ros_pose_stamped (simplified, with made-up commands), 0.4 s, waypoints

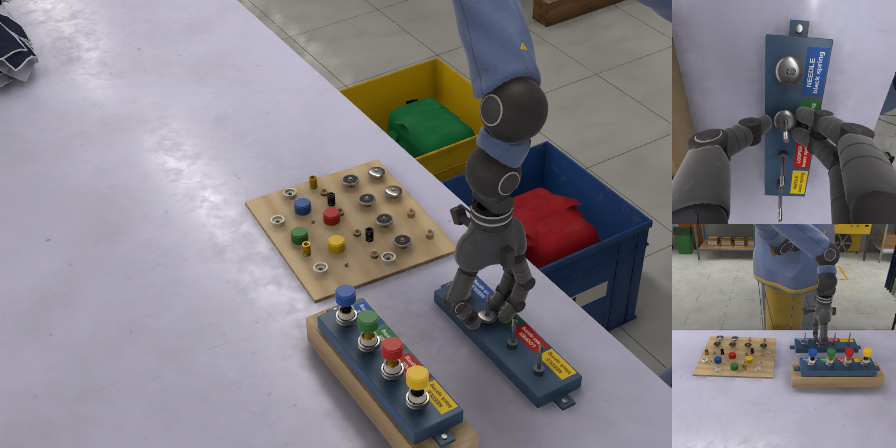R 622 -470 948, 0 1 -100, -79 62 1, 28, tips 0 -27 176, 15 24 178, -15 22 178. Base. Camera 1848 -162 2124, -71 -32 -62, -38 92 -4
pose: {position: {x: 0.6220, y: -0.4699, z: 0.9481}, orientation: {x: -0.438, y: 0.899, z: 0.006, w: 0.001}}
gripper: {position: 0.0284}
thumb: {thumb_x: 0.0000, thumb_y: -0.0275, thumb_z: 0.1763}
index: {index_x: 0.0152, index_y: 0.0245, index_z: 0.1784}
middle: {middle_x: -0.0152, middle_y: 0.0224, middle_z: 0.1776}
base: {forward: 0.0000, left: 0.0000, turn_left: 0.000}

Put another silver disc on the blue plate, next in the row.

pose: {position: {x: 0.6220, y: -0.4699, z: 0.9561}, orientation: {x: -0.434, y: 0.901, z: 0.005, w: 0.002}}
gripper: {position: 0.0360}
thumb: {thumb_x: 0.0000, thumb_y: -0.0302, thumb_z: 0.1763}
index: {index_x: 0.0152, index_y: 0.0287, index_z: 0.1784}
middle: {middle_x: -0.0152, middle_y: 0.0285, middle_z: 0.1777}
base: {forward: 0.0000, left: -0.0002, turn_left: 0.000}
